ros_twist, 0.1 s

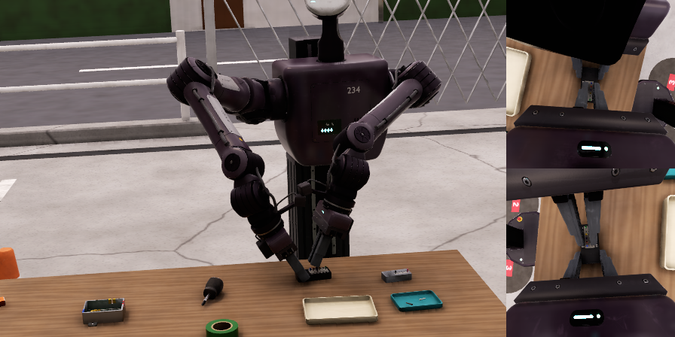R 564 -236 17, 1 51 -86, 100 -2 0, 34. L 561 -202 41, 0 -40 -92, -100 2 -1, 9. Camera 2233 -666 730, -95 19 -26, 21 98 -4

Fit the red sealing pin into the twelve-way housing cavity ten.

right_twist: {linear: {x: 0.000, y: 0.000, z: 0.000}, angular: {x: 0.00, y: 0.00, z: 0.00}}
right_gripper: {position: 0.000}
left_twist: {linear: {x: -0.002, y: 0.001, z: -0.023}, angular: {x: 0.00, y: 0.00, z: 0.00}}
left_gripper: {position: 0.010}
